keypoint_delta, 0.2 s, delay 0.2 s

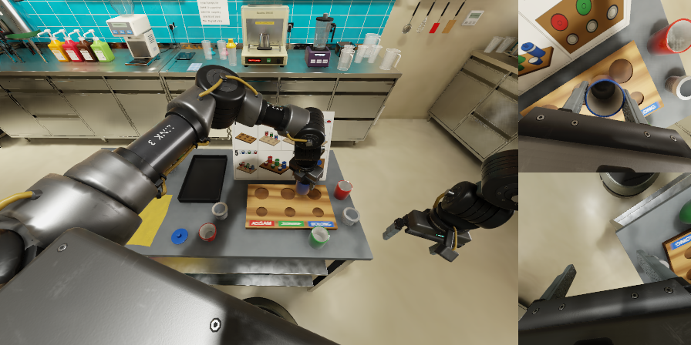R 432 523 191, 0 100 0, -94 0 34, 110. L 177 554 435, 17 97 16, 71 -1 -70, 58. Base. Head 20 49. Camera 653, 0 75 66, 100 0 0

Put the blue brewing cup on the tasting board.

R500500500 L554510501497501502507500499
